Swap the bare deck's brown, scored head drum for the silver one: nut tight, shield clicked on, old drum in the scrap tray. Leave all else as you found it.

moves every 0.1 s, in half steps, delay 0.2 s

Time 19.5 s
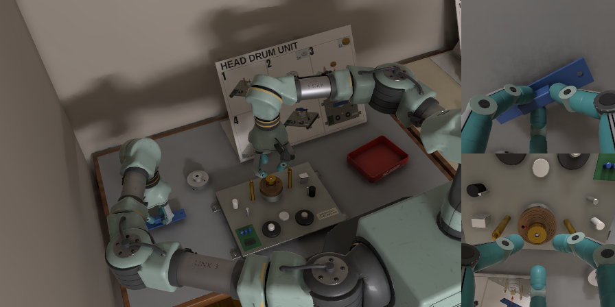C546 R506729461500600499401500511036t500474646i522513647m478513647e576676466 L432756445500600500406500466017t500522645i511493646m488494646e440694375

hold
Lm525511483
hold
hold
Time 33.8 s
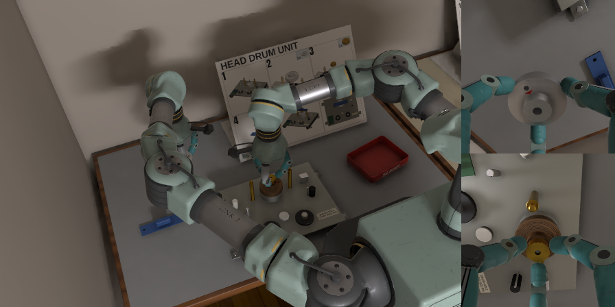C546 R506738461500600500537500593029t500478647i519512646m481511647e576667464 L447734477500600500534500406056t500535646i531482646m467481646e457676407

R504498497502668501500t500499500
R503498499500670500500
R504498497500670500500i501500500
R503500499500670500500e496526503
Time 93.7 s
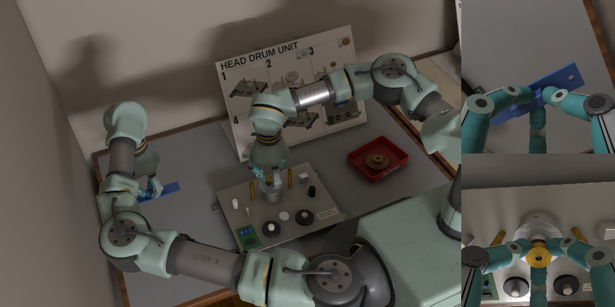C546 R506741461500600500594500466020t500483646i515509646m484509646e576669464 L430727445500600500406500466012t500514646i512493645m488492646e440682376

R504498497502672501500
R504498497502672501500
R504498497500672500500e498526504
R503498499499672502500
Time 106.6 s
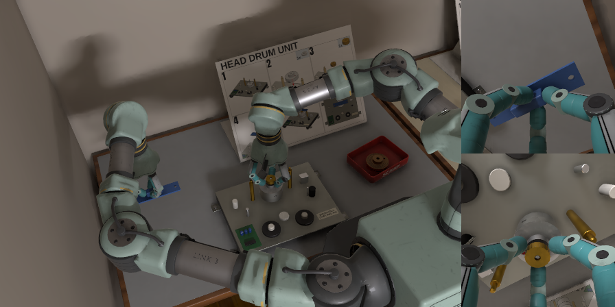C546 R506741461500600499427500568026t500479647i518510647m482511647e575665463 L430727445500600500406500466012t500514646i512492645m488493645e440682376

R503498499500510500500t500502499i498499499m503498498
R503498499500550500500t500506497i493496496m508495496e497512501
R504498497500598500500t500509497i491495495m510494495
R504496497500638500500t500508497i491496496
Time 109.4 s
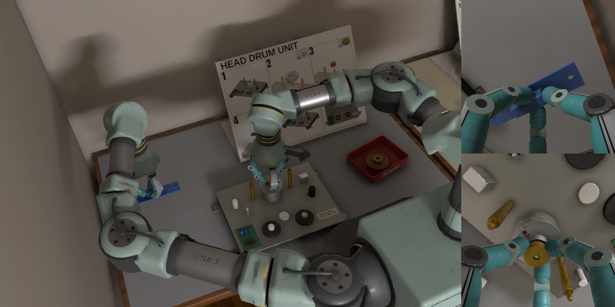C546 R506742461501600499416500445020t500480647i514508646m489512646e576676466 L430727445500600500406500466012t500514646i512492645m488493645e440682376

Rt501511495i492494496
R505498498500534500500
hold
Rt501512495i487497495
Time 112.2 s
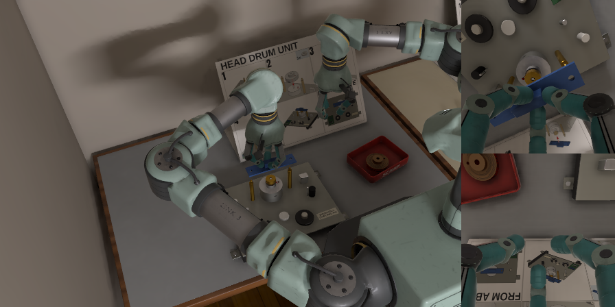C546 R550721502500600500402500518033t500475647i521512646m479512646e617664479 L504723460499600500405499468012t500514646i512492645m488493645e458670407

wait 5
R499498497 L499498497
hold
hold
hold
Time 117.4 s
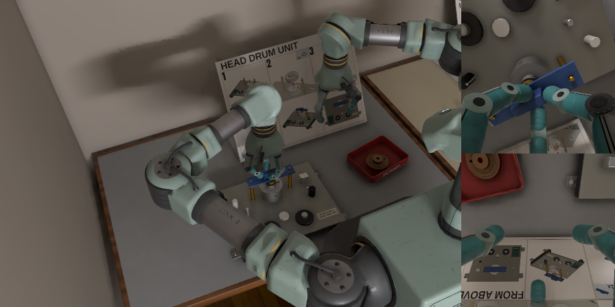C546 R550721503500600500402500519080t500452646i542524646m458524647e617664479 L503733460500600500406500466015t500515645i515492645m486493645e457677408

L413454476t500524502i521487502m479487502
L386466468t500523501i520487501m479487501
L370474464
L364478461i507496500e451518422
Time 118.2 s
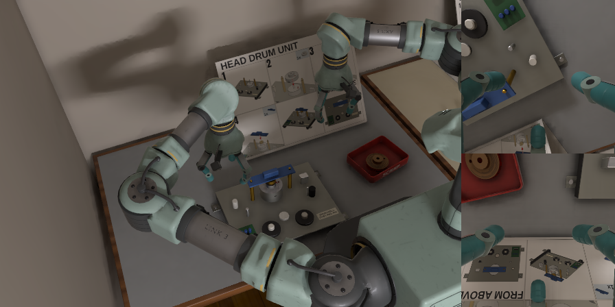C546 R550721503500600500402500519080t500452646i542524646m458524647e617664479 L477723454500600500406500466078t500547646i541477647m459476646e447674391

L380484465
L404486471
L430488478
L459492487
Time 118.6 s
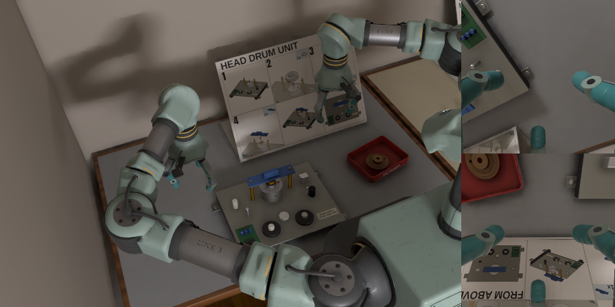C546 R550721503500600500402500519080t500452646i542524646m458524647e617664479 L457721448500600500406500466080t500548646i542476646m459476646e442675381

hold
hold
hold
hold
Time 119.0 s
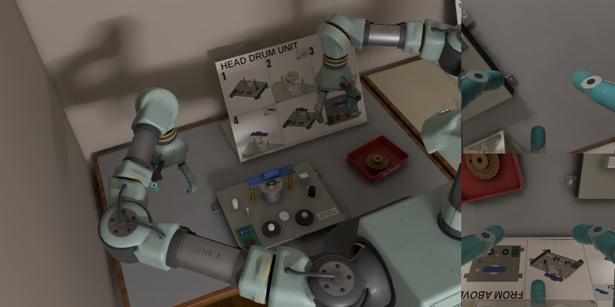C546 R550721503500600500402500519080t500452646i542524646m458524647e617664479 L448720446500600500406500466080t500548646i542476646m459476646e441676377

hold
hold
hold
hold
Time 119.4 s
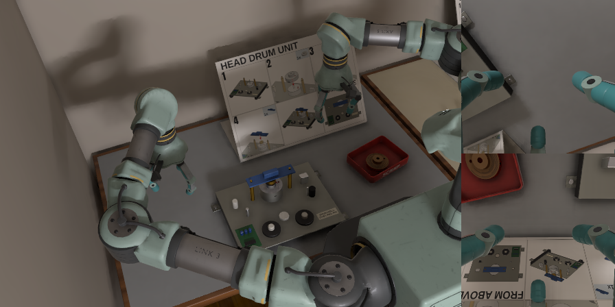C546 R550721503500600500402500519080t500452646i542524646m458524647e617664479 L448720446500600500406500466080t500548646i542476646m459476646e441676377

hold
L503496499
hold
hold
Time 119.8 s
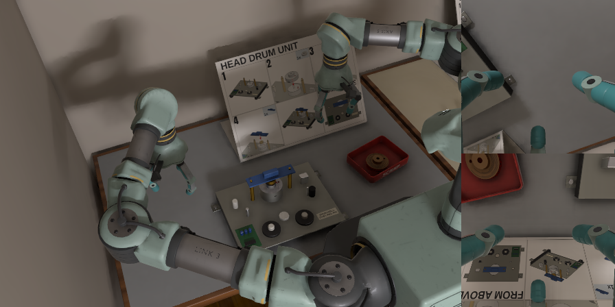C546 R550721503500600500402500519080t500452646i542524646m458524647e617664479 L448720446500600500406500466080t500548646i542476646m459476646e441676377

done
